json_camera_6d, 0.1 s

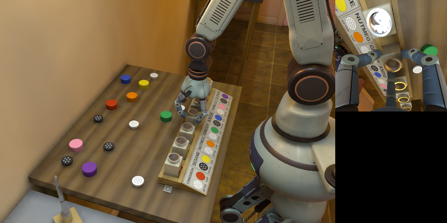R 87 10 1040, -3 80 60, -47 -55 70, 44, tips 0 -30 146, 26 15 146, -25 15 146. Base. Camera 1570, 4 -79 -61
{"arm": {"position": [0.087, 0.010, 1.040], "rotation": [-0.884, 0.257, -0.390, -0.466, -0.545, 0.697], "gripper": 0.044, "thumb": [0.000, -0.030, 0.146], "index": [0.026, 0.015, 0.146], "middle": [-0.025, 0.015, 0.146]}, "base": [0.000, 0.000, 0.000]}

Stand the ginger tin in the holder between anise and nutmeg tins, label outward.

{"arm": {"position": [0.086, 0.013, 1.043], "rotation": [-0.884, 0.257, -0.391, -0.467, -0.546, 0.696], "gripper": 0.029, "thumb": [0.000, -0.015, 0.140], "index": [0.007, 0.002, 0.137], "middle": [-0.006, 0.002, 0.137]}, "base": [0.000, 0.000, 0.000]}
